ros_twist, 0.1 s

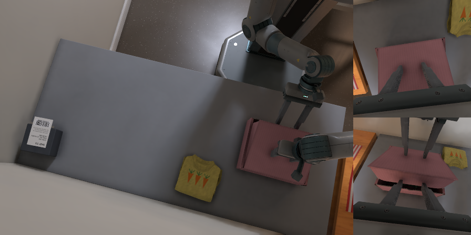R 510 9 127, 64 1 -77, 1 -100 0, 60. L 635 12 141, 4 0 -100, 0 -100 0, 60. Base. Camera 797 -349 1245, -18 -5 -98, -27 96 0

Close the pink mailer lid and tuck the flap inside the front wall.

right_twist: {linear: {x: -0.015, y: 0.002, z: -0.038}, angular: {x: 0.00, y: 0.00, z: 0.00}}
right_gripper: {position: 0.060}
left_twist: {linear: {x: -0.014, y: -0.003, z: -0.027}, angular: {x: 0.00, y: 0.00, z: 0.00}}
left_gripper: {position: 0.060}
cmd_vel: {linear: {x: 0.000, y: 0.000}, angular: {z: 0.00}}
